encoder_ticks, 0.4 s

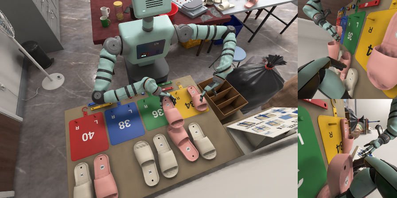R joints 64 44 -65 128 48 -69 16, 440 9 909, 65 2 -76, -1 100 2, 70, tips 12 -2 105, 18 80 106, 4 82 105. L joints 38 88 -38 117 115 -41 -61, 480 279 925, 53 1 -85, -3 100 -1, 81, tips 13 17 100, 17 -92 103, 4 -96 102. Torso joints 222. Base. Camera 800 -242 1715, -48 16 -86, 31 95 0
2773,2548,1306,3501,2591,1267,2231,70,12,-2,105,18,80,106,4,82,105,2478,3053,1613,3380,3355,1587,1354,81,13,17,100,17,-92,103,4,-96,102,222,0,0,2048

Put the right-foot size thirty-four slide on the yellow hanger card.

2794,2331,1262,3471,2557,1059,2375,55,14,44,98,17,51,105,3,63,103,2477,3053,1614,3380,3356,1587,1353,81,13,17,100,18,-96,101,4,-95,102,222,0,0,2048
